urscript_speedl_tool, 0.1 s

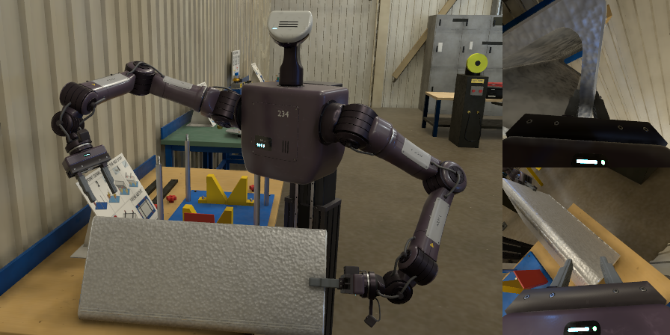R -389 409 1206, 47 84 -28, -72 18 -67, 52. L 170 605 1099, -99 1 10, -10 -50 -86, 22. Base. Camera 715, 0 27 96, 100 -2 0

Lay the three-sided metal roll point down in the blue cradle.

speedl(in_tool([-0.128, 0.109, -0.041, 0.02, 0.62, -0.58]), a=5) # right
rq_move(135) # right
speedl(in_tool([0.000, 0.000, 0.000, 0.00, 0.00, 0.00]), a=5) # left
rq_move(255) # left
set_base([0.000, 0.000, 0.00])
